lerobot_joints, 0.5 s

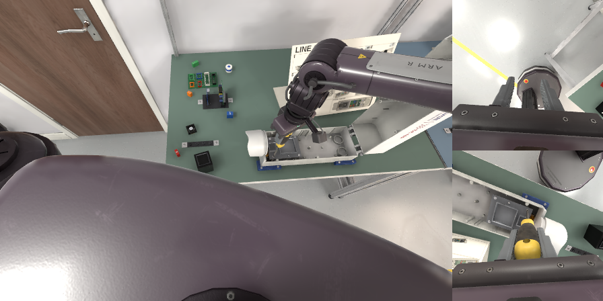R joints 94 19 -110 96 -71 2 116, 447 -50 1047, 0 0 -100, -77 63 0, 31. L joints 67 136 -101 121 -59 0 -47, 108 539 1054, 0 0 -100, 87 -50 0, 44. Torso joints 913. Base. Head 20 66. Camera 109 23 1600, 38 14 -91, 34 -94 0
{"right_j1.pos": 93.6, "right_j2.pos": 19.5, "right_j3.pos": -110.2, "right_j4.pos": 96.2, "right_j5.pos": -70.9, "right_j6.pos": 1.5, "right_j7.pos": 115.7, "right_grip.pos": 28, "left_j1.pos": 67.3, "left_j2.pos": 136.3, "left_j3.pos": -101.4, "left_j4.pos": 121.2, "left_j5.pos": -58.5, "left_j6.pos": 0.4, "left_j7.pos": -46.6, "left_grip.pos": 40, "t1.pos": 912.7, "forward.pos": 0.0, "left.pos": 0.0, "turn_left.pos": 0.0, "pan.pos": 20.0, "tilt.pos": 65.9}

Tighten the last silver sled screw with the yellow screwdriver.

{"right_j1.pos": 93.2, "right_j2.pos": 19.7, "right_j3.pos": -110.0, "right_j4.pos": 96.0, "right_j5.pos": -71.0, "right_j6.pos": 1.0, "right_j7.pos": 144.1, "right_grip.pos": 0, "left_j1.pos": 67.3, "left_j2.pos": 136.3, "left_j3.pos": -101.3, "left_j4.pos": 121.2, "left_j5.pos": -58.7, "left_j6.pos": 0.5, "left_j7.pos": -46.5, "left_grip.pos": 40, "t1.pos": 912.3, "forward.pos": 0.1, "left.pos": -0.1, "turn_left.pos": 0.0, "pan.pos": 19.9, "tilt.pos": 65.9}
